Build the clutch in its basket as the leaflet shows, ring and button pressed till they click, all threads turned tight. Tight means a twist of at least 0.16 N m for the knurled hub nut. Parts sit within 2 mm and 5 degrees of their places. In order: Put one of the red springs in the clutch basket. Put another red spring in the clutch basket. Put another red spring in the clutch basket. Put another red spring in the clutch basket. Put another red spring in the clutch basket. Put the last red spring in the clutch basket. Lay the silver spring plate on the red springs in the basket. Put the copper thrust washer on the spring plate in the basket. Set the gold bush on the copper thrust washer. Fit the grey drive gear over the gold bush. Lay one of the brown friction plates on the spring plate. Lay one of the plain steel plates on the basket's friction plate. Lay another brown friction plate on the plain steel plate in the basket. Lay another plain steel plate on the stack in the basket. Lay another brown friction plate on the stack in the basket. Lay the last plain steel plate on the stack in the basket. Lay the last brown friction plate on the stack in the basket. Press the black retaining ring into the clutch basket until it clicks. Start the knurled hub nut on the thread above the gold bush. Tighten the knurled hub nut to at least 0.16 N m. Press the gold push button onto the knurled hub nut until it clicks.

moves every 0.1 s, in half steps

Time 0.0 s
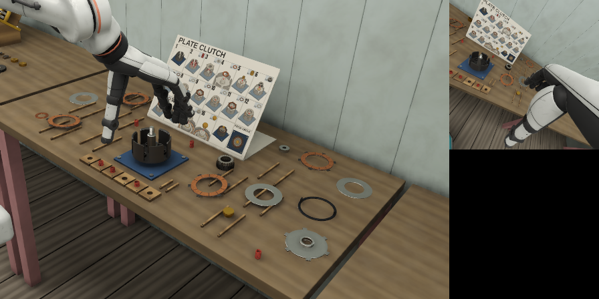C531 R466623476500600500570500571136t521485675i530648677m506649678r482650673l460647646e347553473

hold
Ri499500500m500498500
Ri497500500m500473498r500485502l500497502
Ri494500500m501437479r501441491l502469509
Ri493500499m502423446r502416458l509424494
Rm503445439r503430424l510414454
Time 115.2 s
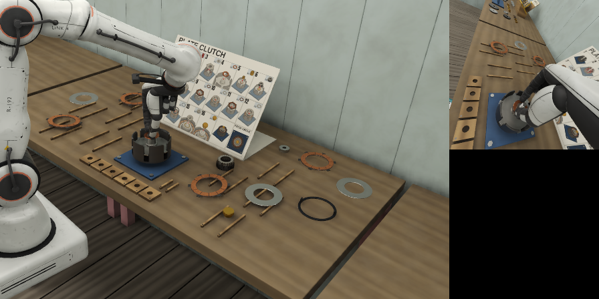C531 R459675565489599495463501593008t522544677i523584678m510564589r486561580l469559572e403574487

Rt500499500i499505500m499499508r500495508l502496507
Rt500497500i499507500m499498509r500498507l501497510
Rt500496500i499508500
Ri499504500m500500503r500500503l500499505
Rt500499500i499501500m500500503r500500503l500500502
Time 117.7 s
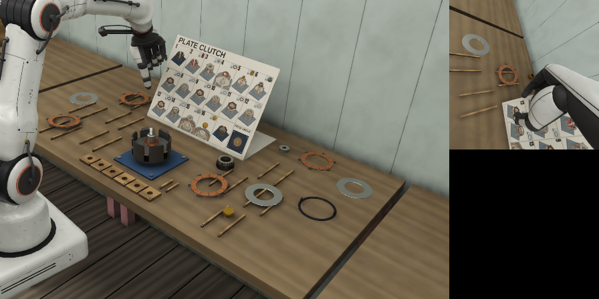C531 R448666634520598493492509599027t521533677i522600678m509562606r486557594l469556584e404579510

R492520608515536490500
R495524614515528488500
R499530619512514486500
R507536618510500483500
R519544613508480481500
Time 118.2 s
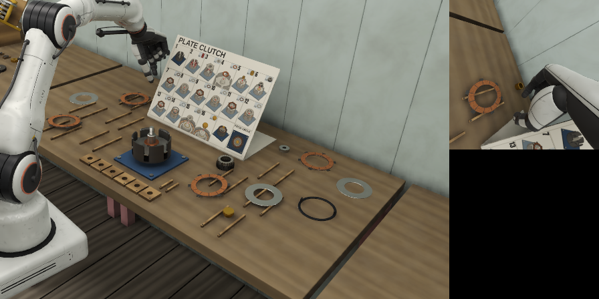C531 R449673666530595497507501600027t521533677i522600678m509562606r486557594l469556584e406592533

R524548608505464479500
R531550599505452479500
R531548587508448481500
R529540567508458485500
R520532548509470489500
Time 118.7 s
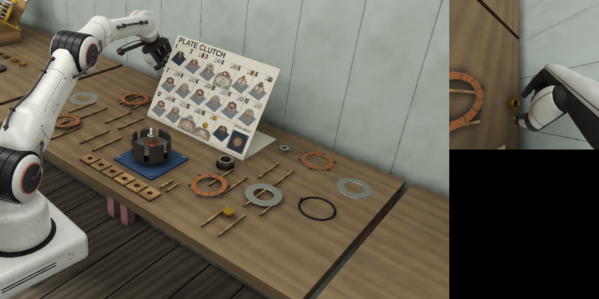C531 R456685690543589513468502595027t521533677i522600678m509562606r486557594l469556584e413615552

R513520525507482495500
R507510507
hold
hold
hold
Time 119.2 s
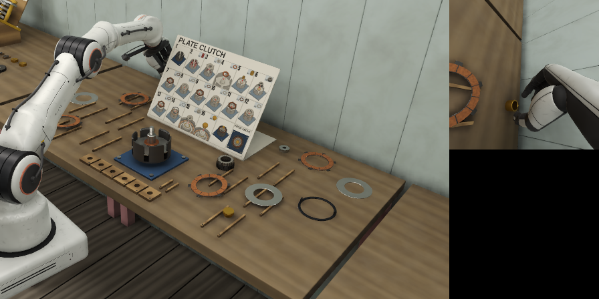C531 R457687693543588517463500593027t521533677i522600678m509562606r486557594l469556584e415619554

R501498496500500500500
hold
R501506496
R503524496
R506534497
R504528498
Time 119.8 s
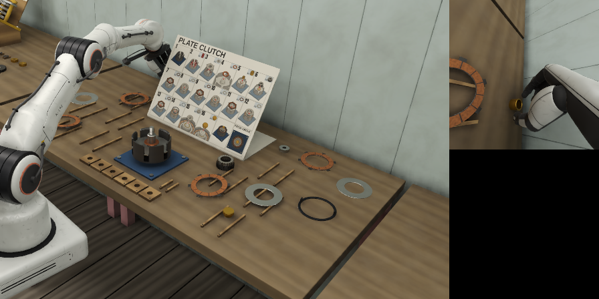C531 R458692693543588517463500593027t521533677i522600678m509562606r486557594l469556584e416620555

R500516498t500503499i500496499
R499508496t500507499i500492499m500500497r500500498l501500498
R499506496t500503500i500497500m499500500r499500500l501500500
Rt500505499i500495499m500500498r500500498l501500498
R500496498t500497500i499503500m500500502r500500501l500500501
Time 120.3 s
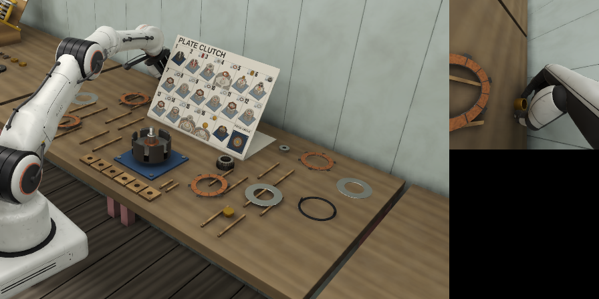C531 R458696693544588517463500593018t521539676i522594677m509562604r486557592l470556583e416620555

Rt500500501i499498500
Rt500505501i500494501
Rt500510500i501489500
Rt500503499i500497499
Rt500506498i500494498m500500497r500501498l501500498
